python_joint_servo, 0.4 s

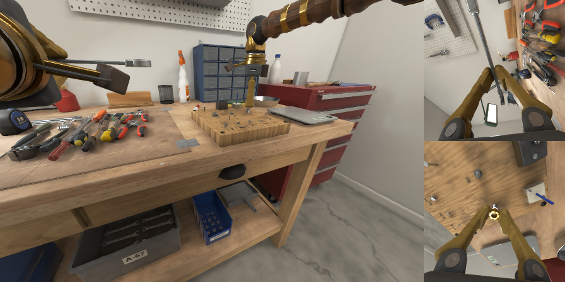R joints 103 38 66 56 107 83 -36, 598 -371 70, -1 0 -100, 77 -64 -1, 18. L joints 136 -12 33 134 33 97 -104, 482 81 183, 100 5 0, 0 0 -100, 4. Torso joints 381. Camera 173 -37 172, 82 -36 -44, -40 -92 1
right.servo_j([1.800, 0.671, 1.158, 0.975, 1.872, 1.443, -0.629])
right.gripper.move(0.018)
left.servo_j([2.378, -0.211, 0.569, 2.331, 0.585, 1.685, -1.807])
left.gripper.move(0.004)
torso.move(0.381)

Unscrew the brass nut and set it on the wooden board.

right.servo_j([1.829, 0.670, 1.128, 0.986, 1.891, 1.440, -0.177])
right.gripper.move(0.010)
left.servo_j([2.378, -0.210, 0.570, 2.332, 0.585, 1.686, -1.806])
left.gripper.move(0.000)
